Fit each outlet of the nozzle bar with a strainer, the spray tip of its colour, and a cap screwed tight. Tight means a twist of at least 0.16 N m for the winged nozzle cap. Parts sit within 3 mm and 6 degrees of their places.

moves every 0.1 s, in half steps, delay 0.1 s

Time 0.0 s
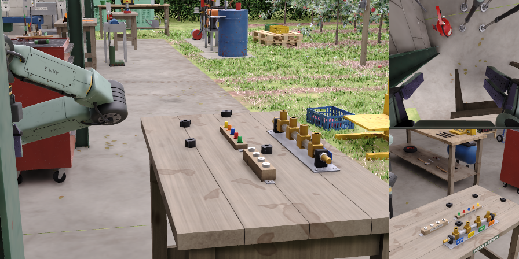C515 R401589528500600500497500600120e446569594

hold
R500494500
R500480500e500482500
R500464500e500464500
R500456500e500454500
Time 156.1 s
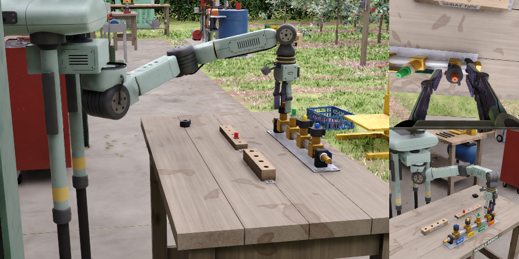C515 R578598717500600500467500594057e490559725

R500500500500392500500
R500500502500392500500
R500500502500390500500
R500500500500390500500
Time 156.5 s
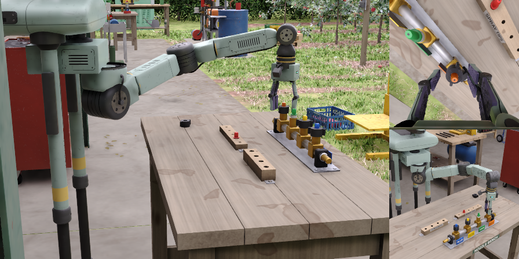C515 R578599717500600500410500543060e490558725

R500500500500392500500
R500500500500394498500
R500500500500390498500
R498500500500390500500
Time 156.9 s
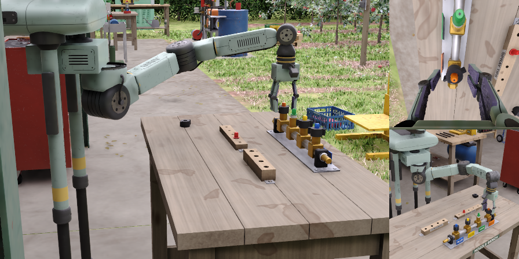C515 R578599717500600500406500467060e490556725

R498500502500390500500
R500500502500392500500
R500500500500390500500
R500500498500392500500
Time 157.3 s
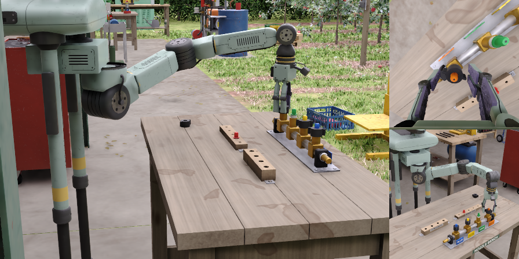C515 R578599717500600500458500409060e489554725

R500498500500392500500
R498498500500392500500
R498500500500390500484
R500500500500392498500
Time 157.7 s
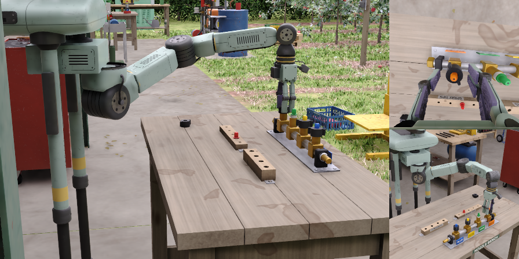C515 R578598717500600500535500406060e489552724

R500500500500400498500
R500500500500436500500e500500500
R500500500500476500500
hold
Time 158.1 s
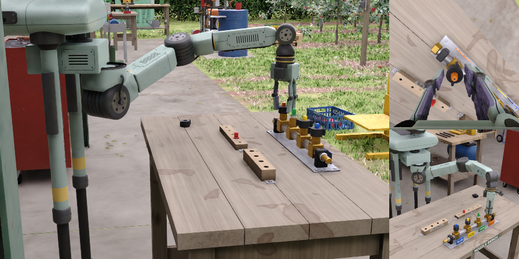C515 R578598717500600500580500441044e488550724

R500500500500500500479
hold
hold
hold
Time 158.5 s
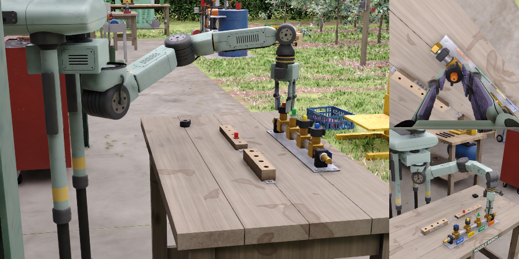C515 R578598717500600500581500441033e488550724

hold
hold
hold
hold
R500500500500544500500
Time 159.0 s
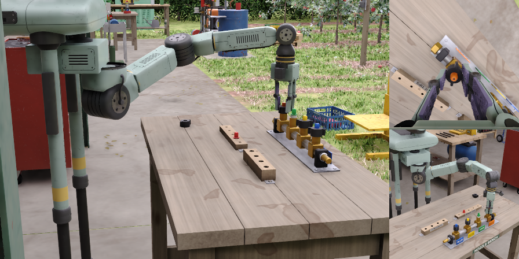C515 R578598717500600500581500441033e488551724

R500500500500588500500
R500500500500608500500
R500500500500606500500
R500500500500610500500
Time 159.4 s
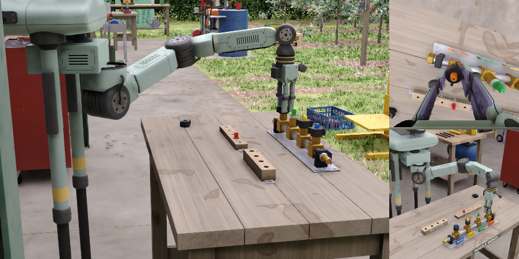C515 R578598717500600500534500406033e489552725

R500500500502608500500
R500500500502608500500
R500500500502610502500
R500500500502606500500
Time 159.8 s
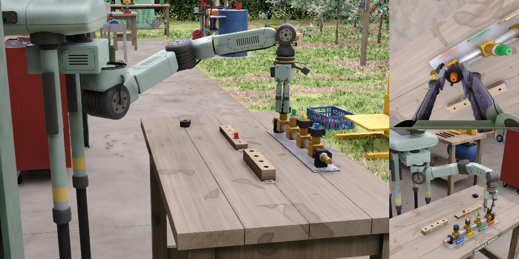C515 R578598717500600500457500410033e489554725

R500500500500606500500
R500500500500608500500
R500500500502610500500
R500500500500608500500
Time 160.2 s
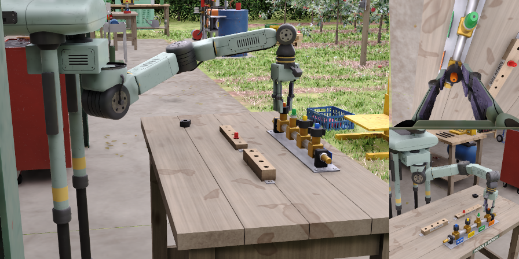C515 R578599717500600500406500466033e490556725

R500500498500606500500
R500500498500608500500
R500500498500608500500
R500500498500610500500
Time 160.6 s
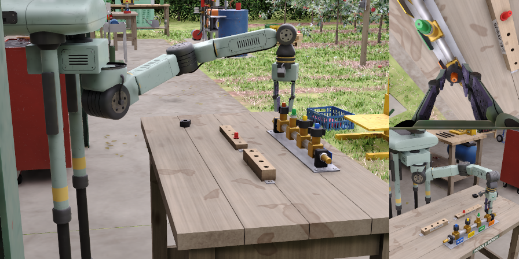C515 R578599717500600500409500542033e490558725

R500500498500608500500
R500500498500594500500
R500500498500580500500
R500500498500558500500
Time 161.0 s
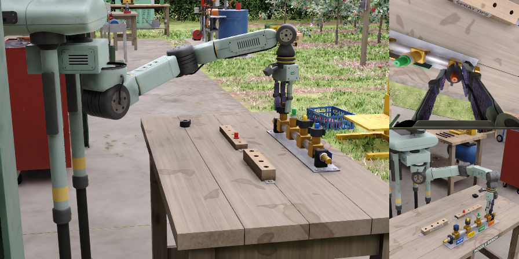C515 R578599717500600500460500592033e490559726

R500500500500534500500
R498500500500516500500
R500500500
hold
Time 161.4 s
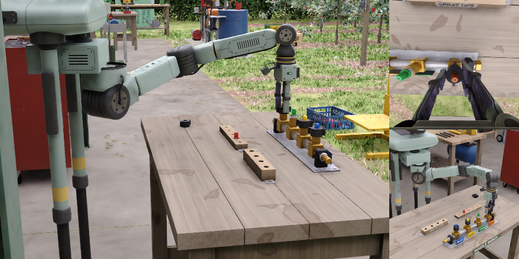C515 R578599717500600500480500598033e490560726

hold
R500500500500502500512
hold
hold
hold
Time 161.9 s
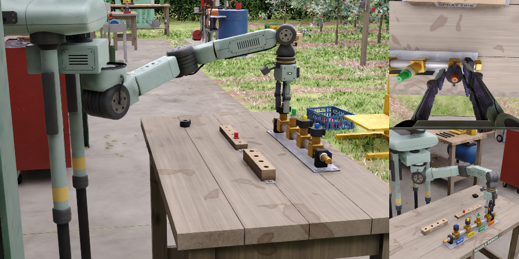C515 R578599717500600500481500598041e490560726

R500490500500500500503
R500470500
R498450500500494500500
R492440503500484500500
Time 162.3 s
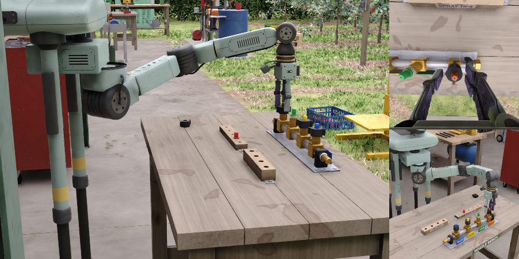C515 R578596717500600500481500598048e491558725

R473448512500464500500
R443468527500436500500
R417488539500414500500
R402504547500400500500
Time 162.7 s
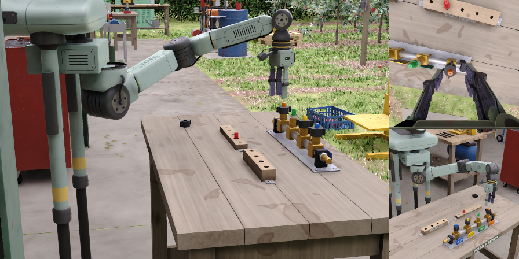C515 R572586720501600500456500590048e486553727

R400514545498396500500
R398520547498394502500
R396524548498392502500
R400528547498394500500
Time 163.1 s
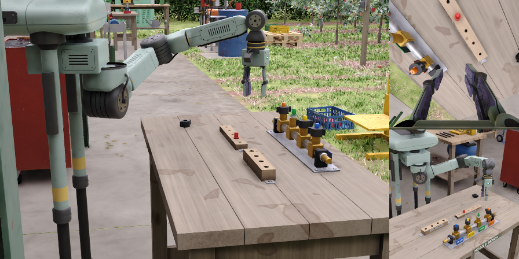C515 R551588729501600501407500536048e464552738

R400530545500396500500
R400530545498396502500
R402532545498394500500
R400534547498392500500
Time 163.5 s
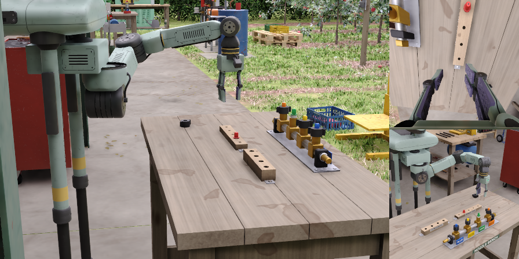C515 R530594739501600501408501462048e441552743

R402536545498394500500
R403536545498396502500
R403538545500394502500
R407538542500398500500
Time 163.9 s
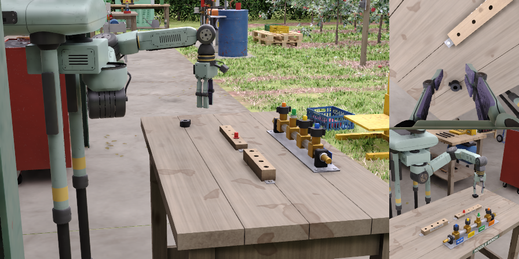C515 R509602748500600500462500408048e419551742

R421536538500410500500
R442530529500432500500
R466522515500458502500
R485510506
